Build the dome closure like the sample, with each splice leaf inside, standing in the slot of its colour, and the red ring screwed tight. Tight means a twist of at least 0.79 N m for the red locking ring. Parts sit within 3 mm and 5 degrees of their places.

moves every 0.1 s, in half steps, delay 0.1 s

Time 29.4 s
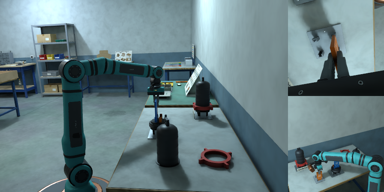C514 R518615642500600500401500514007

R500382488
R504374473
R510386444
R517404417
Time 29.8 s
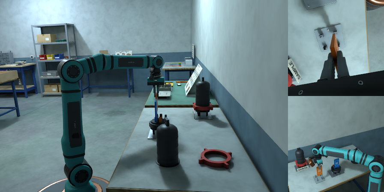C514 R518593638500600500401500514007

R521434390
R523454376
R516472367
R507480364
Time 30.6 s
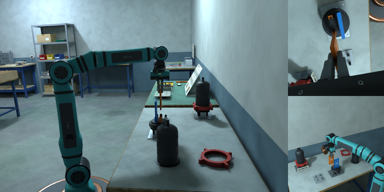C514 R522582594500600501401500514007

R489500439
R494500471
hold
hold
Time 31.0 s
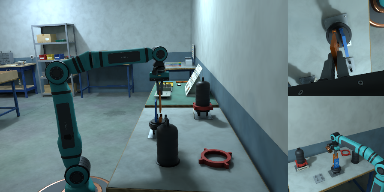C514 R521582586500600500401500514007

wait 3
R498500500
hold
hold
R498498500
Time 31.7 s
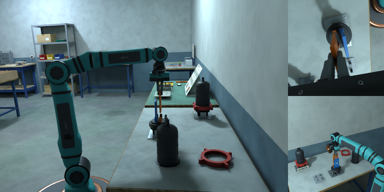C514 R521582586500600500401500514007

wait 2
R498514500
R496530501
R496536501
R498530500
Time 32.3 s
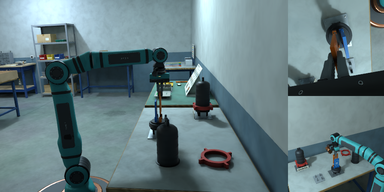C514 R521586586500600500401500514007

R498530500
R498536500
R498540500
R498538500
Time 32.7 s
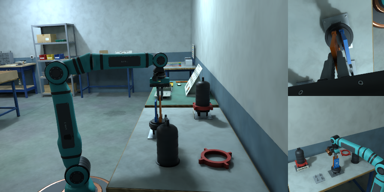C514 R521592586500600500401500514007

R498526500
hold
hold
hold
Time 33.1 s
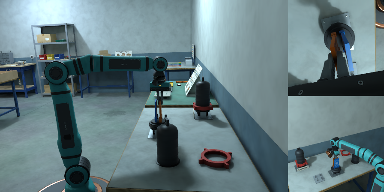C514 R520596586500600500401500514007

R498504500500500502510
hold
hold
R498496498
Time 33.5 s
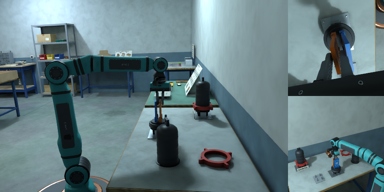C514 R521597586499600500401499514017

R498472498
R498432498
R499400482500498500500
R499390454500496500500
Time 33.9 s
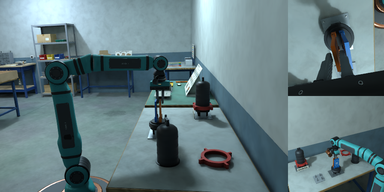C514 R520590586499600500401499514017

R500412415500492500517
R501448383500488500500
R500482361500484500500
R502502353500482500500
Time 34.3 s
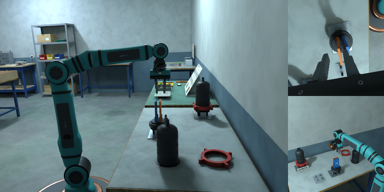C514 R521576571500600500400500508034

R502510352498482500500
R502514352498482500500
R500514350498482500500
R500512350498482500500
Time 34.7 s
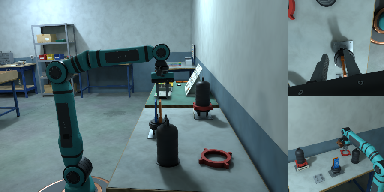C514 R522578544500600501400500497034

R499512350498482500500
R501512352498484500500
R500512361498488500500
R499510381498492500500
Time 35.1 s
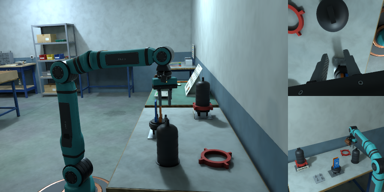C514 R522581517500600501401500486034

R498508415
R497502455
hold
R498498500
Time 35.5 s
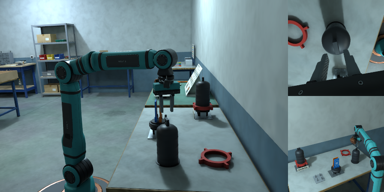C514 R522582503500600501401500484034

R498498502498500500500
hold
R498512502
R498536502
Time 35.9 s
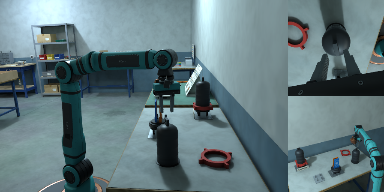C514 R522582503500600500401500484034

R498558502
R498562502
R498552502
R498536502
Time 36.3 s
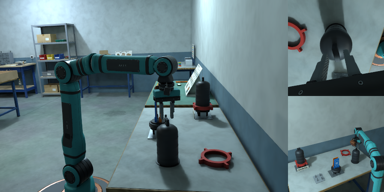C514 R522592503500600500401500484034

R498520502
hold
hold
hold
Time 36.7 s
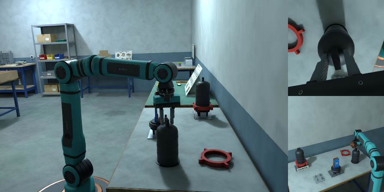C514 R522596503500600500401500484034

R498498502498500500466
hold
hold
hold
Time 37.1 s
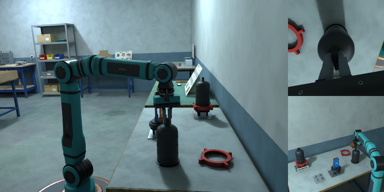C514 R522596503500600500401500484012

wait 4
R497498504
hold
hold
R499498504
hold
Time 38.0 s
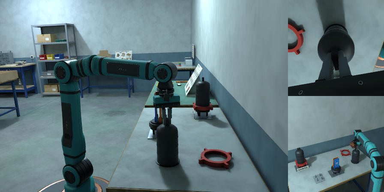C514 R522596503500600499401500484012

hold
R498460502
R498422502
R498386502500502498500
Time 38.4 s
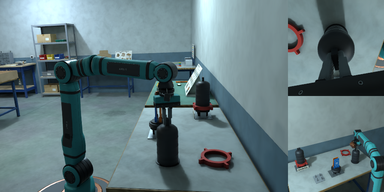C514 R522593503500600500401500484012

R497376506500506500500
R496372514500508500500
R496374526500510500500
R495386552500510500500
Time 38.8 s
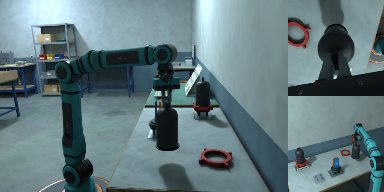C514 R522571505500600500401500487012

R493402576500512500500
R492422598498512500500
R491440612500512498500
R491452620500512498500
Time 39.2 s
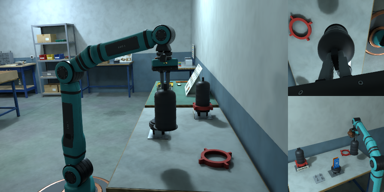C514 R521554518500600499400500495012

R491458624500512500500
R491460624500512500500
R491460624500512500500
R492462622502510500500
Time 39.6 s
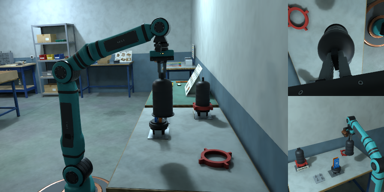C514 R520547540500600499400500502012

R492460622502510500500
R492460623502512500500
R492462623500512498500
R490464623500510498500
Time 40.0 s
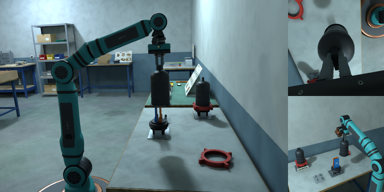C514 R519540562500600499400500510012

R491470622502506500500
R492488604502504500500
R494506581
R496512547
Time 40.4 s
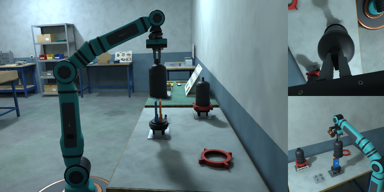C514 R517536583500600498401500513012

hold
hold
hold
hold
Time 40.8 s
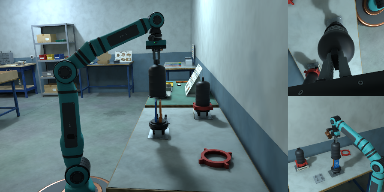C514 R517538587500600499401500514012

hold
hold
R498498498
hold
hold
R498498498
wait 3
R498534498500502500500
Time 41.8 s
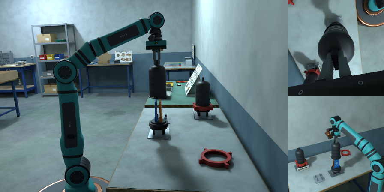C514 R517538587500600499401500514012

R497576496
R497612496502502502500
R495620497
R496612499
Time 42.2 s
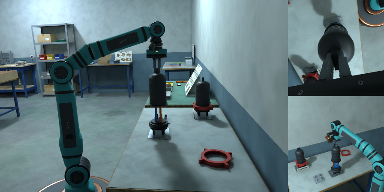C514 R517555586499600500401499515012

R496600499
R498578500
R498562500
R498544500
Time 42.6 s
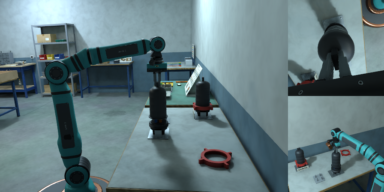C514 R517572586499600500401499515012

R496530499
R498520498
R498518498
hold
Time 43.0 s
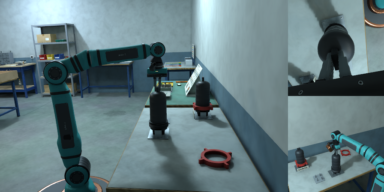C514 R517577586499600500401499515012

hold
R498502500
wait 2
R498504500500500500524
hold
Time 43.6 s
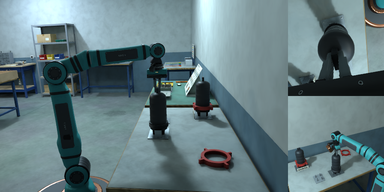C514 R517577586500600500401500515012

hold
hold
R498474498
R498434498
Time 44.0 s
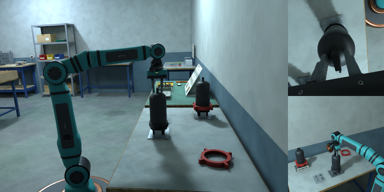C514 R517578586500600500401500515036

R505418479
R514436445
R525486411
R531536394
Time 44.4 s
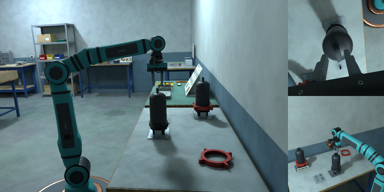C514 R519567581500600500401500515036

R530568388
R530582388496498499500
R532586390491494497500
R539588391483486494500
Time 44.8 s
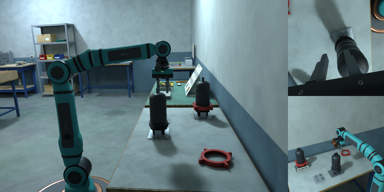C514 R525578561500600500401500514036

R550590394473478494500
R563590400467472492500
R576590412463470493500
R586588423462468493500
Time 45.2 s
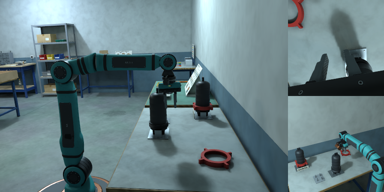C514 R535595542505599485400505500036

R595586432460468495500
R601584437460470497500
R602582440462472497500
R603582443464472498500
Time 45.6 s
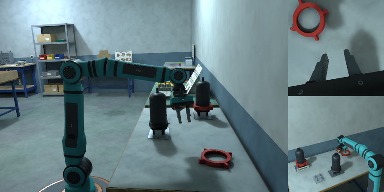C514 R552610529511593464402504481036

R593576449469478499500
R582566457479484501500
R557548471
R530524485
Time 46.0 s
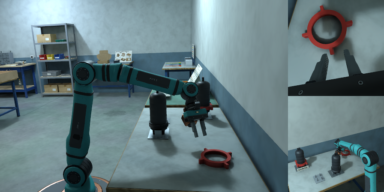C514 R568624520516586451405499468036

hold
R500498500499500497500
hold
R499498502
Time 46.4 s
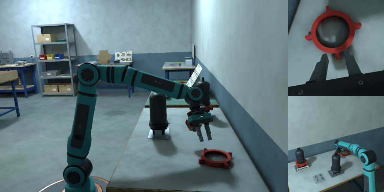C514 R571626519517585450405500468036

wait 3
R497496501
hold
hold
R499524504
R499550504498498499500
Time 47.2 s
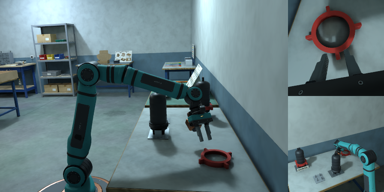C514 R571626519517585450405500468036

R499568504
R497560501
R497544501
R497530501
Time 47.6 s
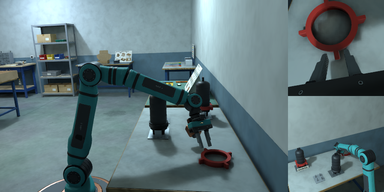C514 R571637519517585449406500467036

hold
hold
hold
R498498499500500500464
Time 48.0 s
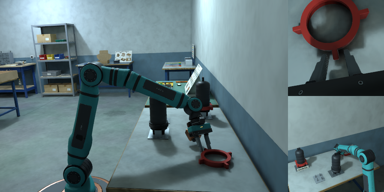C514 R571640519518585450406500467036

hold
hold
hold
hold
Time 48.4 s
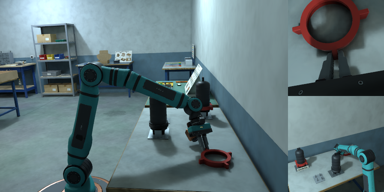C514 R571640519518585450406500467011

hold
R495464513
R491432526
R482404551
R476404568
R472410586
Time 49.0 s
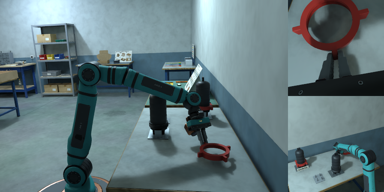C514 R569629525518585450406500467011

R472416592
R471416596
R471418596
R472418594
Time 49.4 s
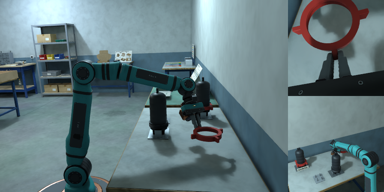C514 R564614542518585450406500467011

R472420594
R470420593
R467418594
R460418590
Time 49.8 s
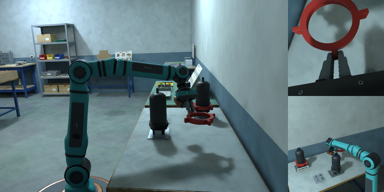C514 R559600559518585449406500467011

R455416586
R445416578
R438416574
R430418567
